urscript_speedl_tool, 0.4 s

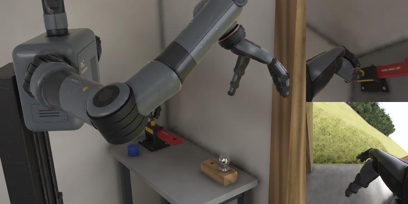R 233 300 895, 0 100 0, 100 0 -8, 96, tips 17 -13 122, 29 106 123, 6 107 125, -18 107 121. L -43 697 1760, -1 100 6, -58 4 -81, 16, tips 16 -30 123, 25 -59 123, 6 -67 125, -14 -43 56. Base. Camera 1713, -2 33 94, 100 7 0

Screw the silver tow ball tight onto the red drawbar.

speedl(in_tool([0.000, 0.000, 0.000, 0.00, 0.00, 0.00]), a=5) # right
rq_move(0) # right
set_thumb([0.000, 0.000, 0.000]) # right
set_index([0.000, 0.000, 0.000]) # right
set_middle([0.000, 0.000, 0.000]) # right
set_ring([0.000, 0.000, 0.000]) # right
speedl(in_tool([0.203, 0.057, -0.049, -0.03, 0.01, -0.16]), a=5) # left
rq_move(103) # left
set_thumb([0.001, 0.038, 0.003]) # left
set_index([0.004, -0.048, 0.003]) # left
set_middle([0.000, -0.035, 0.001]) # left
set_ring([0.000, 0.004, 0.018]) # left
set_base([0.000, 0.000, 0.000])
